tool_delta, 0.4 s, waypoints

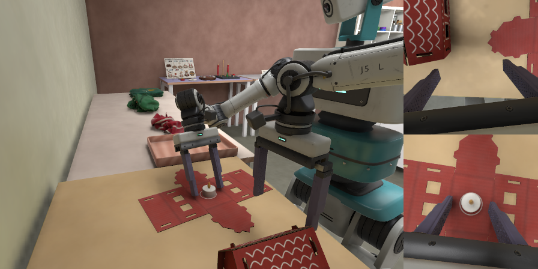R 19 375 612, 22 90 -38, -86 0 -51, 74. L 169 305 430, 0 100 0, -51 0 86, 128. Base. Camera 394, 0 33 94, 100 -1 0

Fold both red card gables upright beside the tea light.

R472500482500489500500 L504512446499500500500 B500500500
